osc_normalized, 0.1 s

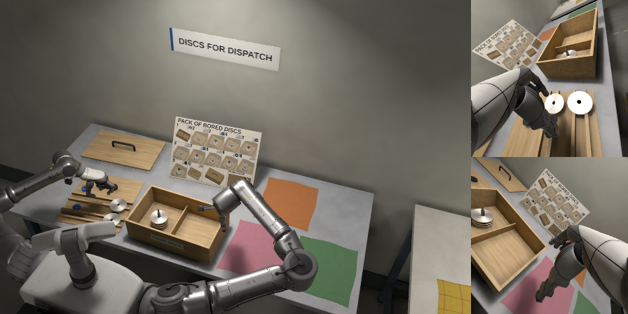R 576 -210 233, 0 0 -100, 95 30 0, 104, tips 9 -10 133, 25 112 135, 6 113 135, -11 113 131. L 587 353 123, -9 -6 -99, -62 79 1, 29, tips 14 -19 124, 16 -82 125, 6 -47 80, -11 -43 71. Base. Camera -433 -581 1539, 70 23 -68, 33 -95 2

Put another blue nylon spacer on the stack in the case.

[0.000, 0.002, 0.000, 0.000, 0.000, 0.000, -1.00, 0.000, 0.000, 0.000, 0.000, 0.000, 0.000, 0.000, 0.000, 0.000, 0.000, 0.000, 0.000, -0.016, 0.098, -0.021, -0.010, 0.010, -0.105, 0.52, 0.000, -0.028, -0.003, 0.006, 0.026, -0.001, 0.000, 0.000, -0.012, 0.000, -0.003, -0.010, 0.000, 0.000, 0.000]
